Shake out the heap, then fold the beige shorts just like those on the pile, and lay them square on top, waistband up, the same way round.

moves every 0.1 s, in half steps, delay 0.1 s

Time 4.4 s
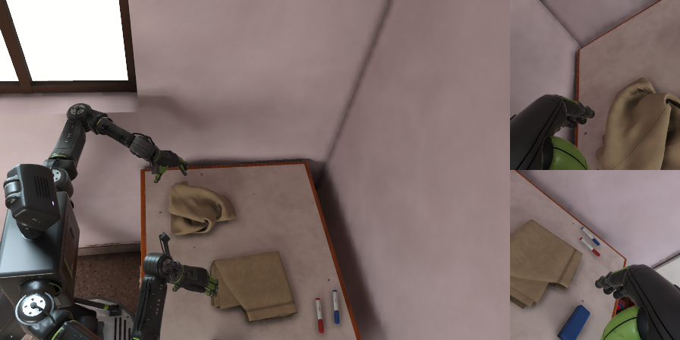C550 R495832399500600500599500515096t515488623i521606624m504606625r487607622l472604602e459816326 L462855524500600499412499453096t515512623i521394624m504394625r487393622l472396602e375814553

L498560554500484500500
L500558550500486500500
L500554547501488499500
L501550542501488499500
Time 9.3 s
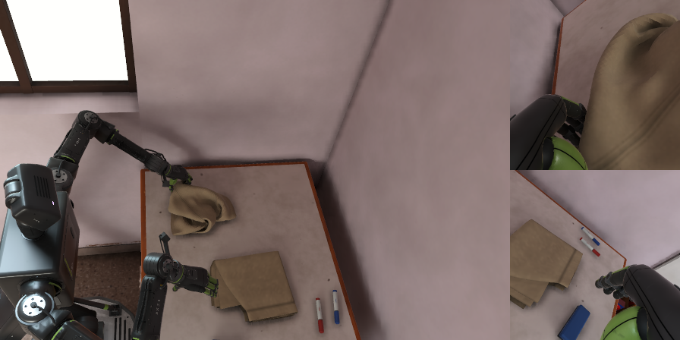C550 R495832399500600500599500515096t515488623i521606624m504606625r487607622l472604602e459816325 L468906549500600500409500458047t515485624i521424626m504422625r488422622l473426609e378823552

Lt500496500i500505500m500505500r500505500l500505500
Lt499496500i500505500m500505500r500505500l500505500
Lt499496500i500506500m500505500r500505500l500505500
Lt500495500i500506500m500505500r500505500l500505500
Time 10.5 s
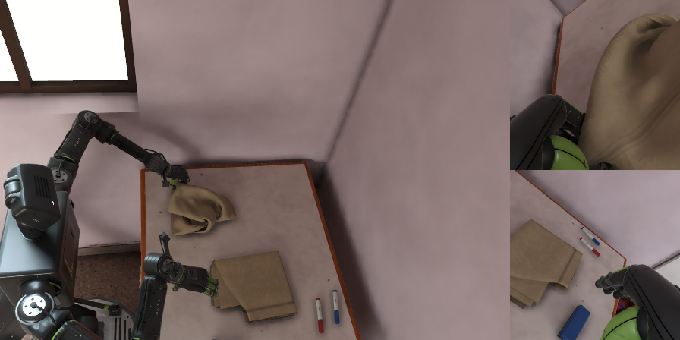C550 R495832399500600500599500515096t515488623i521606624m504606625r487607622l472604602e459816325 L468906549500600500409500458013t515471625i521444626m504441626r488441622l472445609e378823552

Lt500493500i500506500m500505500r500505500l500505500
Lt500493500i500506499m500505500r500505500
Lt499493500i500506499m500505500r500505500
Lt499492499i500506498m500506499r500505500
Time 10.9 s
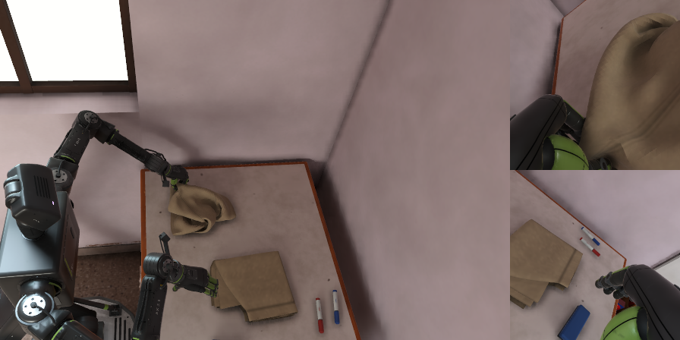C550 R495832399500600500599500515096t515488623i521606624m504606625r487607622l472604602e459816325 L468906549500600500409500458005t516467626i521447626m504446626r488447622l472451609e378823552

Lt499495498i500504499m500506499r500505500
Lt501481495i499509497m500504498
Lt503467487i497517493m500507495
Lt505455477i496524488m501511493
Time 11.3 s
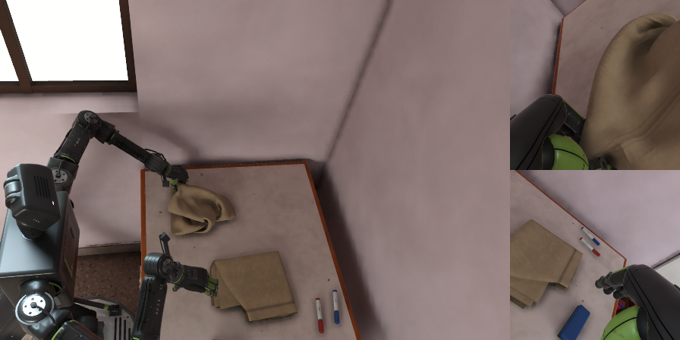C550 R495832399500600500599500515096t515488623i521606624m504606625r487607622l472604602e459816326 L468906549500600500409500458003t516467626i522449626m504449626r488452622l472451609e378823552

Lt505455476m501513493
hold
hold
Lt506456477i496525488
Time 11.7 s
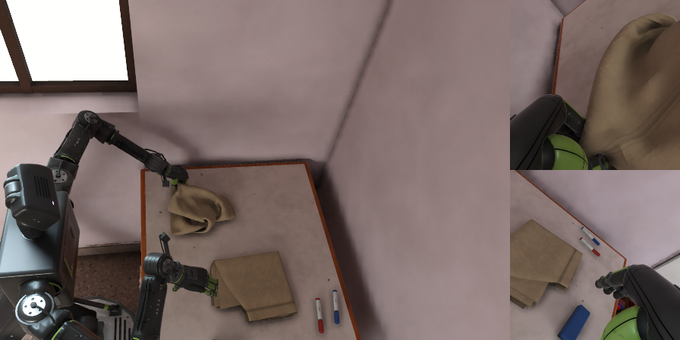C550 R495832399500600500599500515096t515488623i521606624m504606625r487607622l472604602e459816326 L468906549500600500409500458001t514464625i522449626m501448626r488453622l472451609e378823552

hold
L499498499
hold
Li497525487
hold
L499496499
L500478494
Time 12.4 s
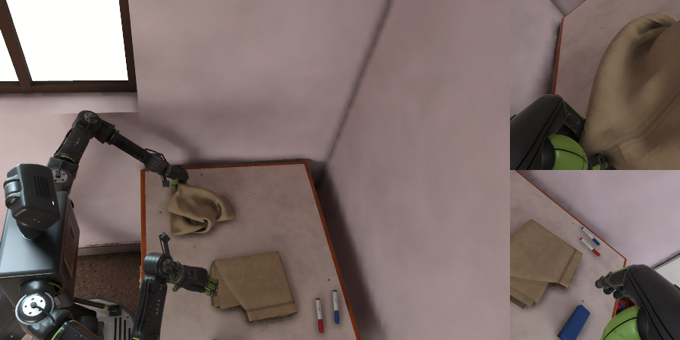C550 R495832399500600500599500515096t515488623i521606624m504606625r487607622l472604602e459816326 L468906549500600500409500458001t514464625i522448626m501448626r488453622l472451609e379823552

L500454492
L501440490
L501436487
L502432483501502499500
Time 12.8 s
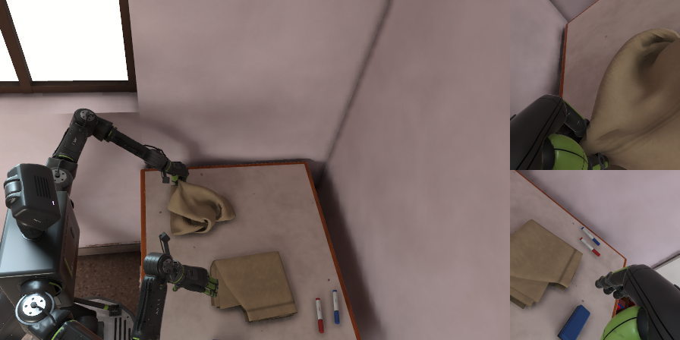C550 R495832399500600500599500515096t515488623i521606624m504606625r487607622l472604602e459816326 L468897548500600500409500458000t514463625i522448626m501448626r488453622l472451609e376821553

L501430482
L502428480503502494500
L504426476504504490500
L504424470504504490500
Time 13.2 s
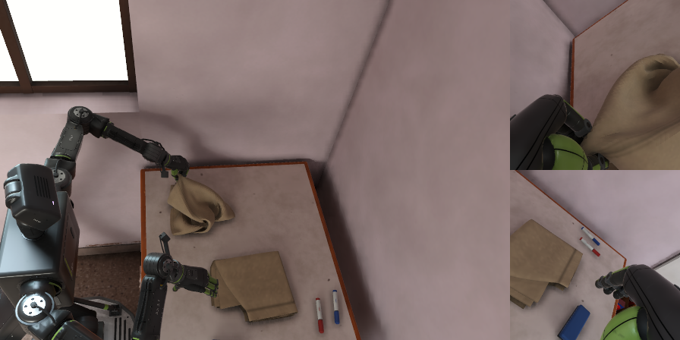C550 R495832399500600500599500515096t515488623i521606624m504606625r487607622l472604602e459816325 L469882544503600502409504460000t514463625i522448626m501448626r488453622l472451609e373818553

L505424466503504489500
L508424463504504487500
L506428462505504489500
L508432460504504490500
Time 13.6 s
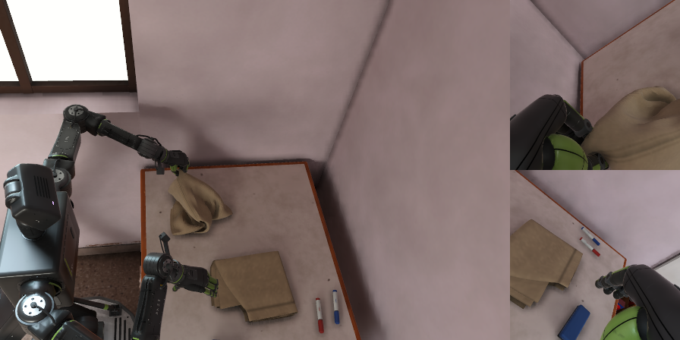C550 R495832399500600500599500515096t515488623i521606624m504606625r487607622l472604602e459816325 L471866537512599505408513463000t514463625i522448626m501448626r488453622l472451609e370817553

L509436459504504490500
L509438459504504490500
L509442459503504491500
L508448460503504491500
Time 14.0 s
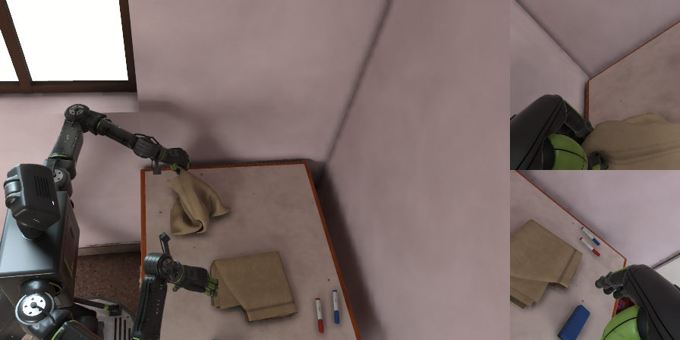C550 R495832399500600500599500515096t515488623i521606624m504606625r487607622l472604602e459816326 L474853529520598508408521466000t514463625i522448626m501448626r488453622l472451609e373816553

L506452462503502491500
L504468473503502494500
L501486487
hold
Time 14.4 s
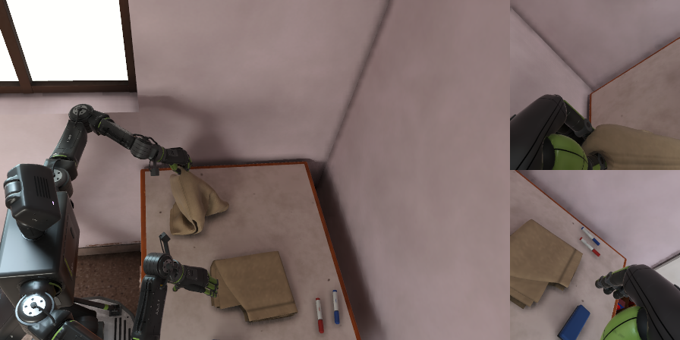C550 R495832399500600500599500515096t515488623i521606624m504606625r487607622l472604602e459816326 L475845522525596509409526468000t514463625i522448626m501448626r488453622l472451609e377815553

hold
hold
hold
hold
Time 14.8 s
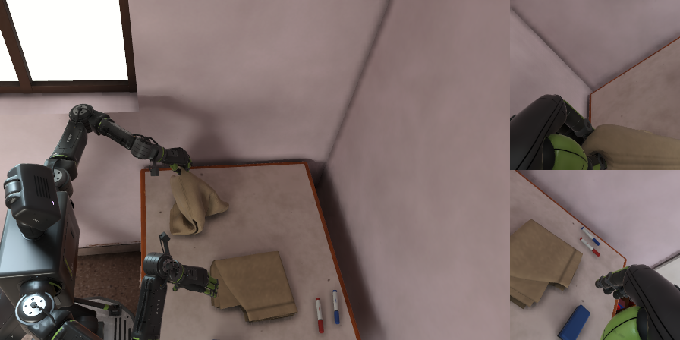C550 R495832399500600500599500515096t515488623i521606624m504606625r487607622l472604602e459816326 L475845523525597509409526468000t514463625i522448626m501448626r488453622l472451609e377815553

hold
hold
hold
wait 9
L500468494501500496500
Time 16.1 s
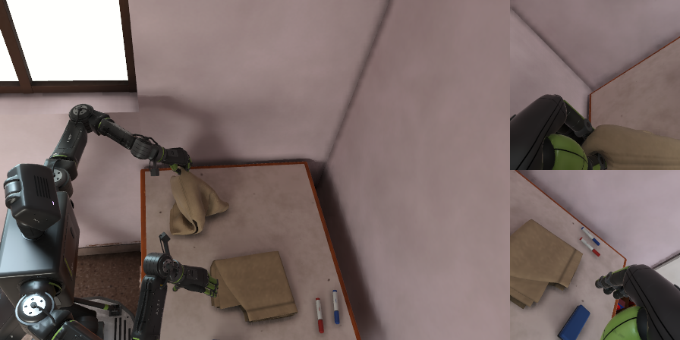C550 R495832399500600500599500515096t515488623i521606624m504606625r487607622l472604602e459816326 L475845523524597509409526468000t514463625i522448626m501448626r488453622l472451609e377815553

Re501500499 L503440491503502491500e506486500
L505426491501502490500e510482498
L507424490501502490500e510484498
L507422490504502490500
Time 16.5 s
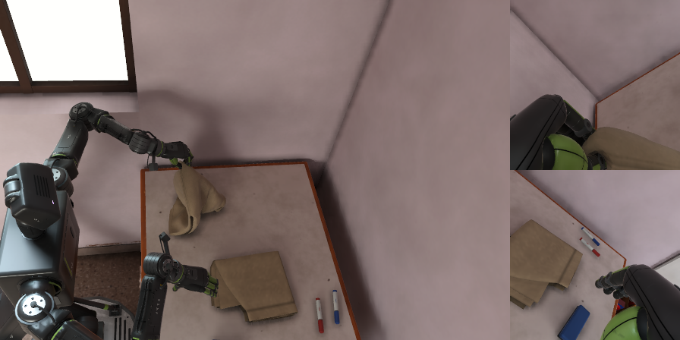C550 R495832399500600500599500515096t515488623i521606624m504606625r487607622l472604602e459815325 L477833522530595510410532469000t514463625i522448626m501448626r488453622l472451609e378812553

L507416490504502490500
L507410490504502487500
L507406490503502486500
L508404489504502487500
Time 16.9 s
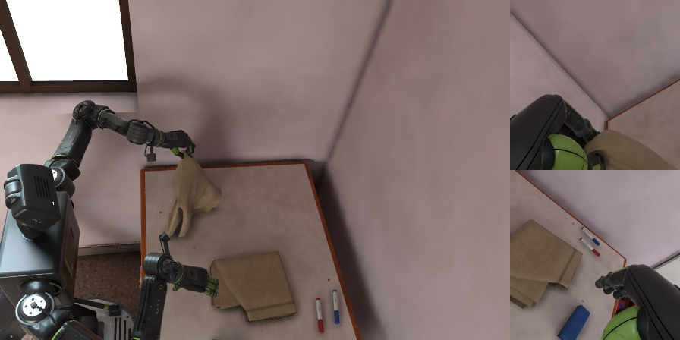C550 R495832399500600500599500515096t515488623i521606624m504606625r487607622l472604602e459816326 L479815520538592512413540472000t514463625i522448626m501448626r488453622l472451609e382809552

L508402489504502487500m504514493
L508400489504504487500
L508400489504504487500e528464488
L508404489503502486500
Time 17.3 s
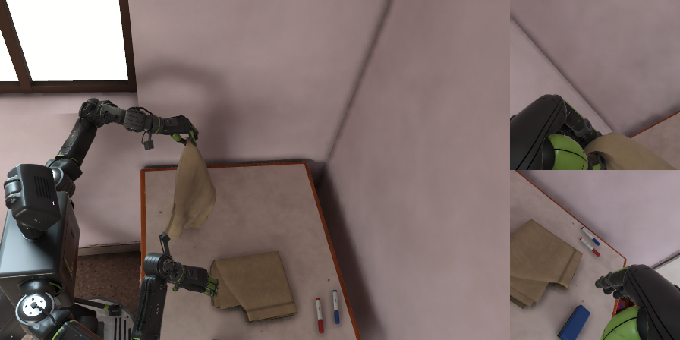C550 R495832399500600500599500515096t515488623i521606624m504606625r487607622l472604602e459816326 L482794518547587513416549475001t515463625i522448626m504447627r488453622l472451609e389804550

L508406489503502486500
L507412490504502487500
L507414490504502487500
L505420489503502489500
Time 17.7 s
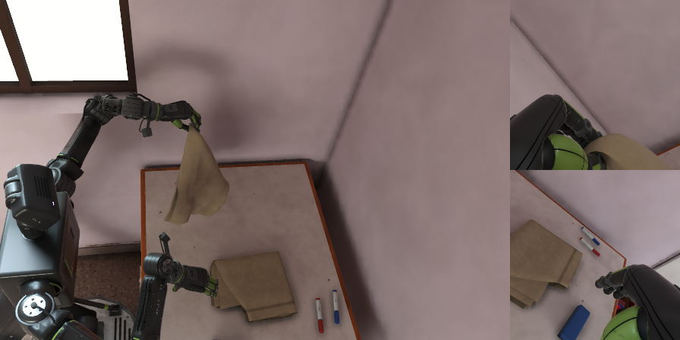C550 R495832399500600500599500515096t515488623i521606624m504606625r487607622l472604602e459816326 L484774516555582515421557478001t515463625i522448626m504447627r488453622l472451609e395797547

L504424490504502490500
L505426491504502490500
L504434493503502491500e512470484
L500460494501500493500
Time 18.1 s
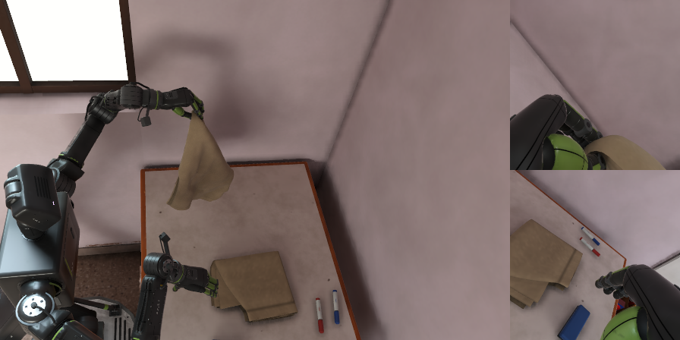C550 R495832399500600500599500515096t515488623i521606624m504606625r487607622l472604602e459816326 L486758515561578516425563480001t515463625i522448626m504447627r488453622l472451609e400790543

hold
L497496497
hold
hold
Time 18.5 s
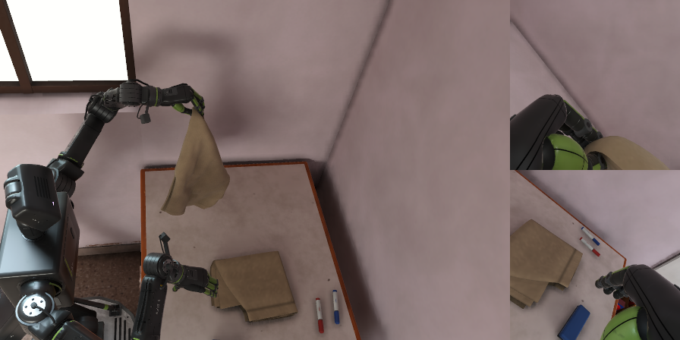C550 R495832399500600500599500515096t515488623i521606624m504606625r487607622l472604602e459816326 L486755515563576516426565481001t515463625i522448626m504447627r488453622l472451609e401787542

hold
hold
hold
hold
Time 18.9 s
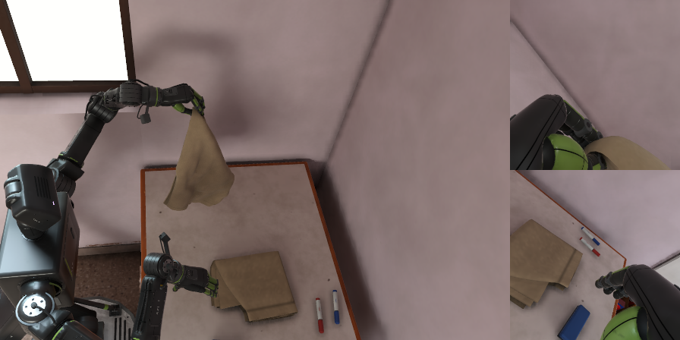C550 R495832398500600500599500515096t515488623i521606624m504606625r487607622l472604602e459816326 L486755515563576516426565480001t515463625i522448626m504447627r488453622l472451609e401787542

hold
hold
hold
hold
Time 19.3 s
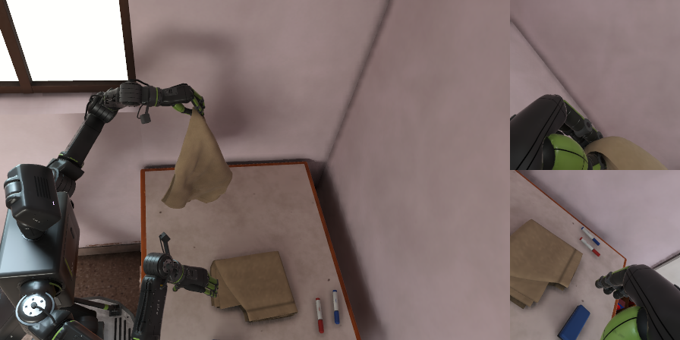C550 R495832399500600500599500515096t515488623i521606624m504606625r487607622l472604602e459816326 L486755515563576516426565480001t515463625i522448626m504447627r488453622l472451609e401787542

hold
L500490497
L514454500
L523432500
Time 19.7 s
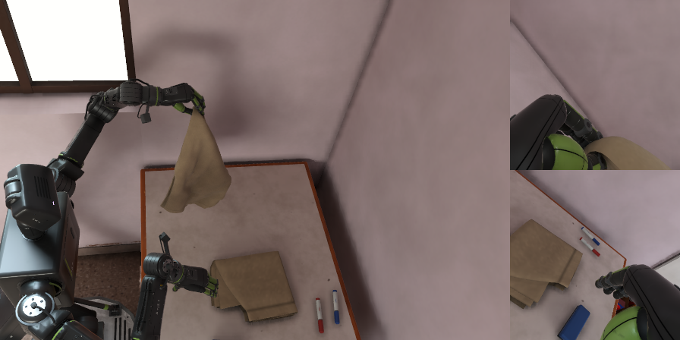C550 R495832399500600500599500515096t515488623i521606624m504606625r487607622l472604602e459816326 L487753515562576516426564480001t515463625i522448626m504447627r488453622l472451609e401787542

L496506493501502501500
L462604488
L463590498
L503468506499500499500e508480489
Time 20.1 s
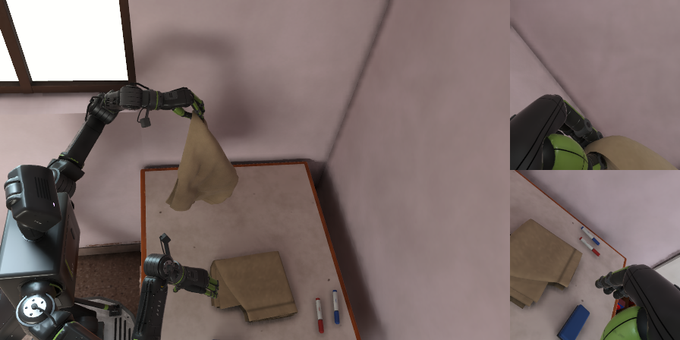C550 R496832398500600500599500515096t515488623i521606624m504606625r487607622l472604602e459816326 L485761514562577516425564482001t515463625i522448626m504447627r488453622l472451609e401789543

L534378505
L514448491
L474576484
L462604497
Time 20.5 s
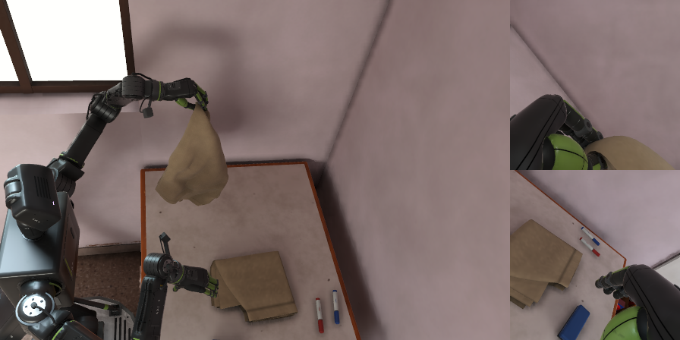C550 R496832398500600500599500515096t515488623i521606624m504606625r487607622l472604602e459816326 L488752514562577516426564481001t515463625i522448626m504447627r488453622l472451609e404784539

L493494507e499496499
L530386509e548434452
L521426495e533456468
L483552483e478530523
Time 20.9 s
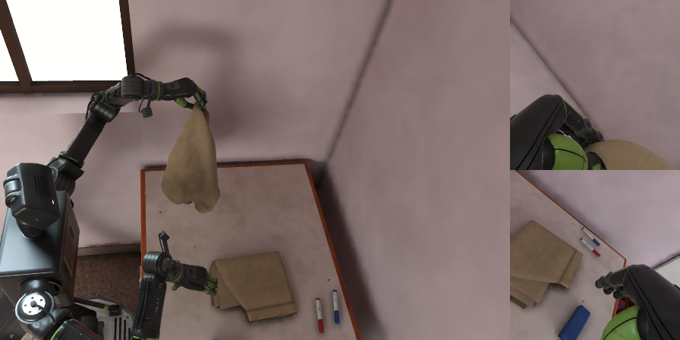C550 R495832399500600499599500515096t515488623i521606624m504606625r487607622l472604602e459816326 L489748516563576515426565481001t515463625i522448626m504447627r488453622l472451609e403785540

L459616491e447570549
L477544503e481528517
L507454507e524476481
L516442498e526468478
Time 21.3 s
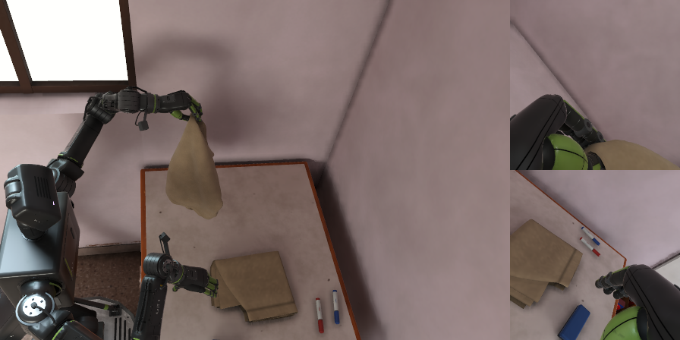C550 R495832399500600500599500515096t515488623i521606624m504606625r487607622l472604602e459816325 L485760515563576516426565481001t515463625i522448626m504447627r488453622l472451609e398792545

hold
hold
hold
hold
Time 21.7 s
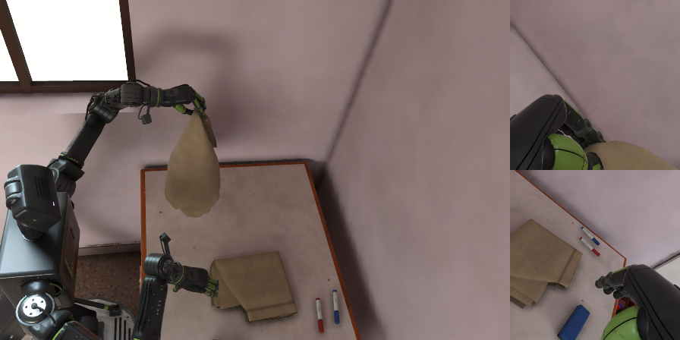C550 R496832398500600500599500515096t515488623i521606624m504606625r487607622l472604602e459816326 L487755514562577516426564481001t515463625i522448626m504447627r488453622l472451609e401788542

L494496500
hold
hold
L497494497
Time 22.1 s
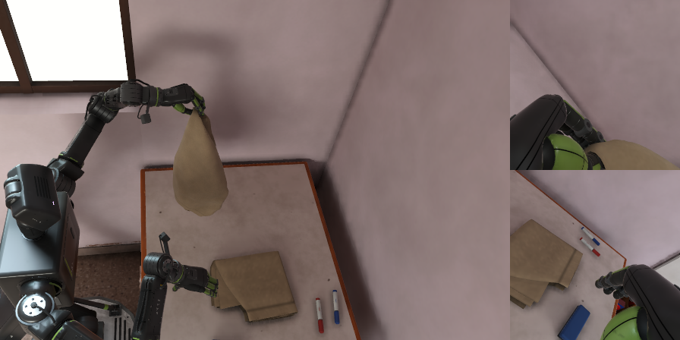C550 R495832399500600500599500515096t515488623i521606624m504606625r487607622l472604602e459816326 L487755515562577516426564481001t515463625i522448626m504447627r488453622l472451609e401788542

hold
hold
hold
hold
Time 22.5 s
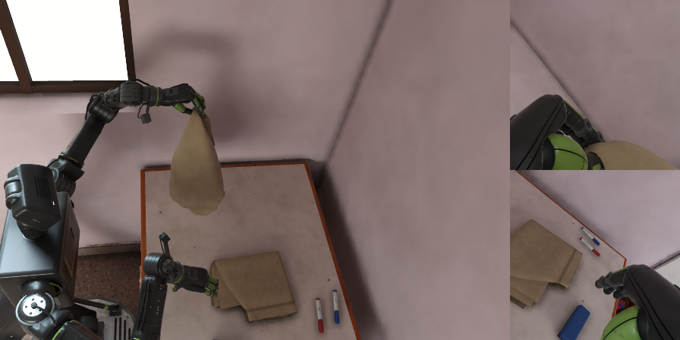C550 R495832399500600500599500515096t515488623i521606624m504606625r487607622l472604602e459816326 L487755515562577516426564481001t515463625i522448626m504447627r488453622l472451609e401788542

hold
hold
hold
hold
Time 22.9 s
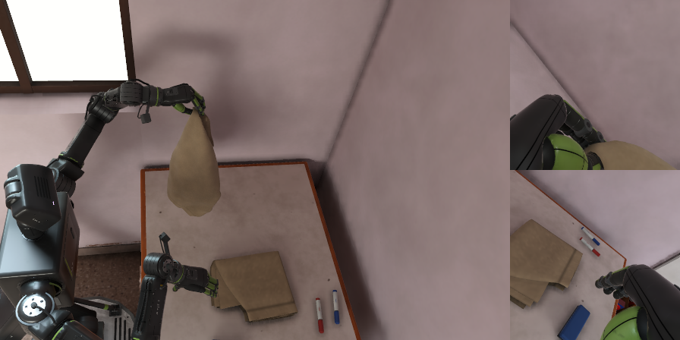C550 R495832399500600500599500515096t515488623i521606624m504606625r487607622l472604602e459816326 L487755515562577516426564481001t515463625i522448626m504447627r488453622l472451609e401788542

hold
hold
hold
hold
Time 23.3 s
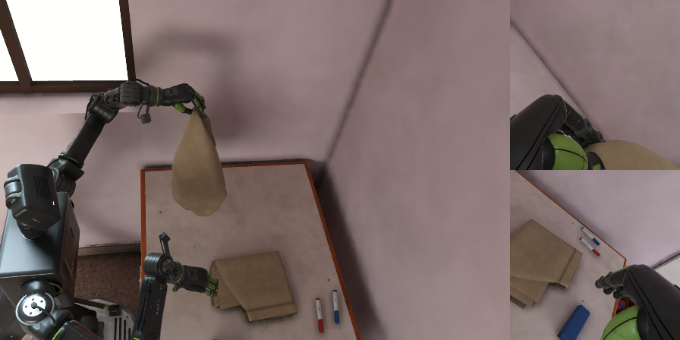C550 R495832399500600500599500515096t515488623i521606624m504606625r487607622l472604602e459816326 L487755515562577516426564481001t515463625i522448626m504447627r488453622l472451609e401788542

hold
hold
hold
hold
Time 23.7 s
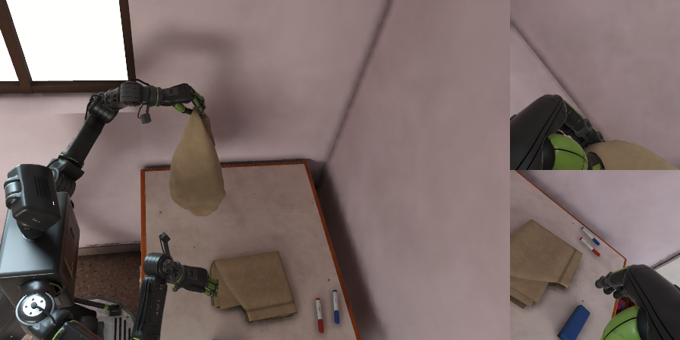C550 R495832399500600500599500515096t515488623i521606624m504606625r487607622l472604602e459816326 L487755515562577516426564481001t515463625i522448626m504447627r488453622l472451609e401788542

hold
hold
hold
hold
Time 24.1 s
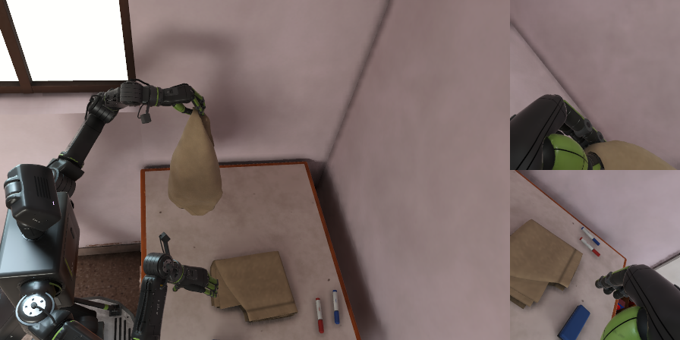C550 R495832399500600500599500515096t515488623i521606624m504606625r487607622l472604602e459816326 L487755515562577516426564481001t515463625i522448626m504447627r488453622l472451609e401788542

hold
hold
hold
hold
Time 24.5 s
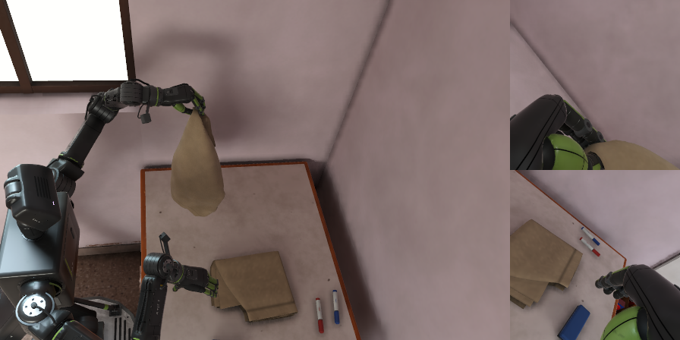C550 R495832399500600500599500515096t515488623i521606624m504606625r487607622l472604602e459816326 L487755515562577516426564481001t515463625i522448626m504447627r488453622l472451609e401788542

hold
hold
hold
hold
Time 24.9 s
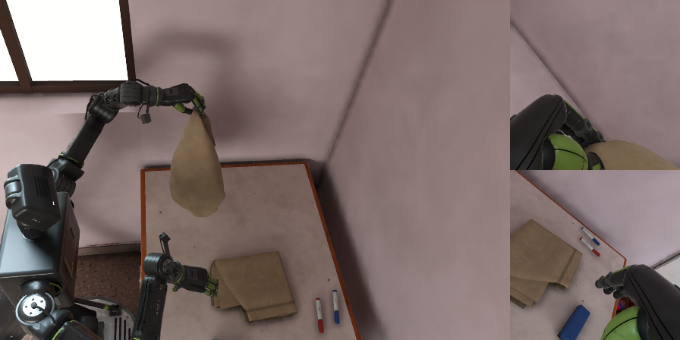C550 R495832399500600500599500515096t515488623i521606624m504606625r487607622l472604602e459816326 L487755515562577516426564481001t515463625i522448626m504447627r488453622l472451609e401788542

hold
hold
hold
hold
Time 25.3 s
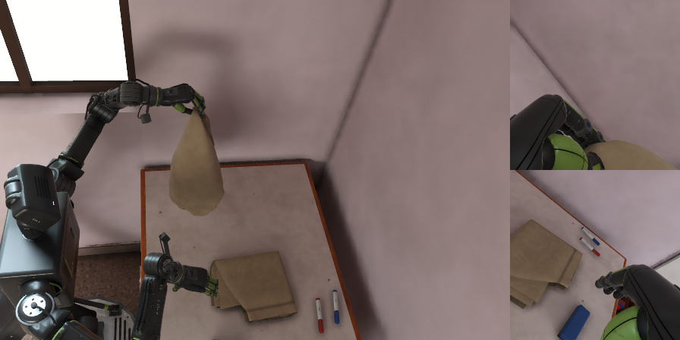C550 R495832399500600500599500515096t515488623i521606624m504606625r487607622l472604602e459816326 L487755515562577516426564481001t515463625i522448626m504447627r488453622l472451609e401788542

hold
hold
hold
hold
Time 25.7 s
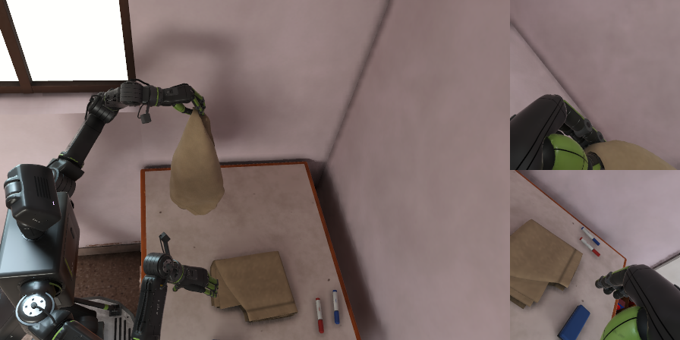C550 R495832399500600500599500515096t515488623i521606624m504606625r487607622l472604602e459816326 L487755515562577516426564481001t515463625i522448626m504447627r488453622l472451609e401788542

hold
hold
hold
hold
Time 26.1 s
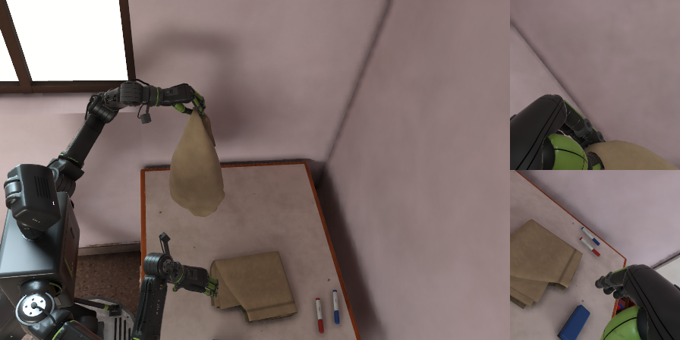C550 R495832399500600500599500515096t515488623i521606624m504606625r487607622l472604602e459816326 L487755515562577516426564481001t515463625i522448626m504447627r488453622l472451609e401788542

hold
hold
hold
hold
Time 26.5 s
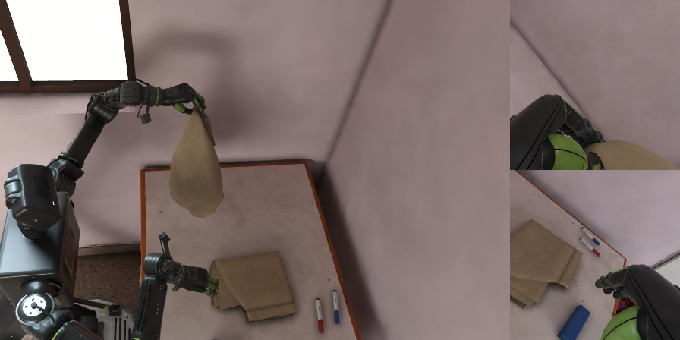C550 R495832399500600500599500515096t515488623i521606624m504606625r487607622l472604602e459816326 L487755515562577516426564481001t515463625i522448626m504447627r488453622l472451609e401788542

hold
hold
hold
hold
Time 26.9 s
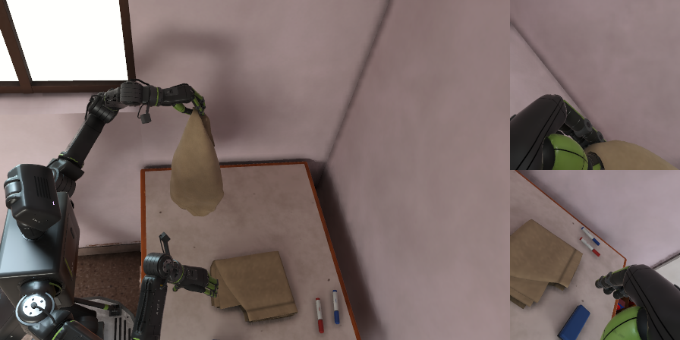C550 R495832399500600500599500515096t515488623i521606624m504606625r487607622l472604602e459816326 L487755515562577516426564481001t515463625i522448626m504447627r488453622l472451609e401788542

hold
hold
hold
hold
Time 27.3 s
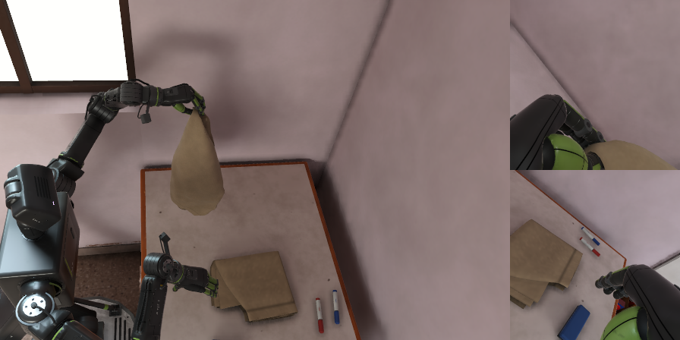C550 R495832399500600500599500515096t515488623i521606624m504606625r487607622l472604602e459816326 L487755515562577516426564481001t515463625i522448626m504447627r488453622l472451609e401788542

hold
hold
hold
hold
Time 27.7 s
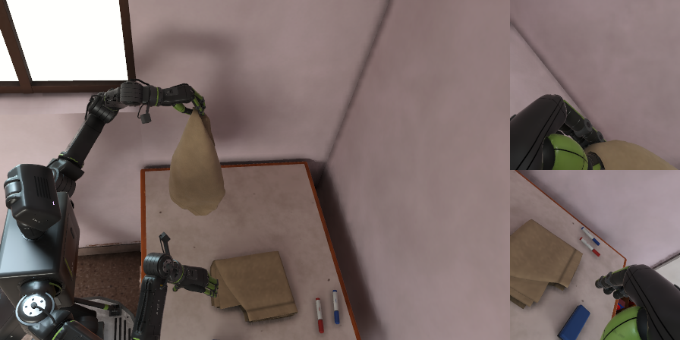C550 R495832399500600500599500515096t515488623i521606624m504606625r487607622l472604602e459816326 L487755515562577516426564481001t515463625i522448626m504447627r488453622l472451609e401788542

hold
hold
hold
hold
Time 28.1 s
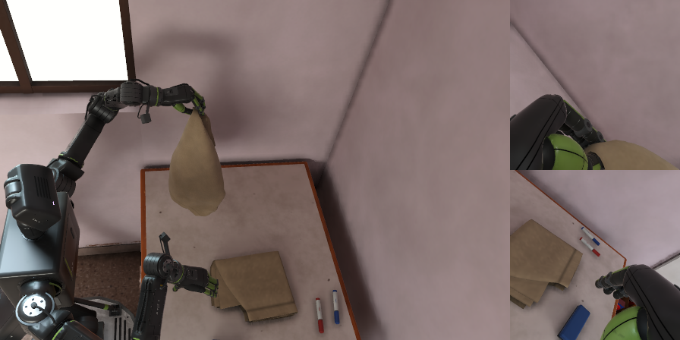C550 R495832399500600500599500515096t515488623i521606624m504606625r487607622l472604602e459816326 L487755515562577516426564481001t515463625i522448626m504447627r488453622l472451609e401788542

hold
hold
hold
hold
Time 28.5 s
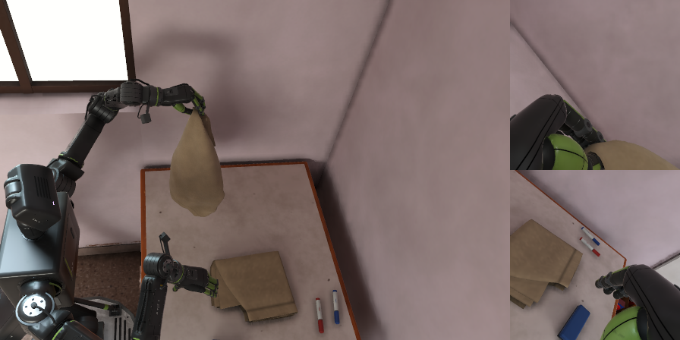C550 R495832399500600500599500515096t515488623i521606624m504606625r487607622l472604602e459816326 L487755515562577516426564481001t515463625i522448626m504447627r488453622l472451609e401788542

hold
hold
hold
hold
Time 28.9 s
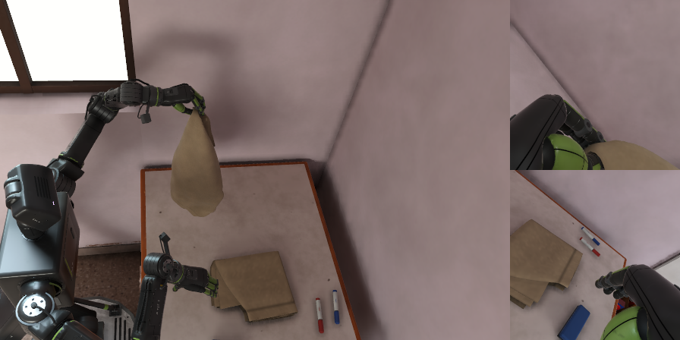C550 R495832399500600500599500515096t515488623i521606624m504606625r487607622l472604602e459816326 L487755515562577516426564481001t515463625i522448626m504447627r488453622l472451609e401788542

hold
hold
hold
hold
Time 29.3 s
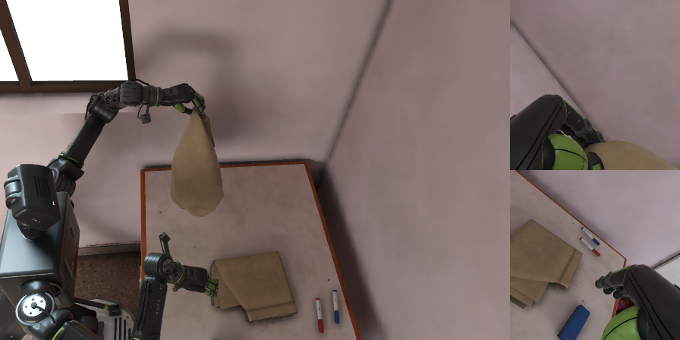C550 R495832399500600500599500515096t515488623i521606624m504606625r487607622l472604602e459816326 L487755515562577516426564481001t515463625i522448626m504447627r488453622l472451609e401788542

hold
hold
hold
hold
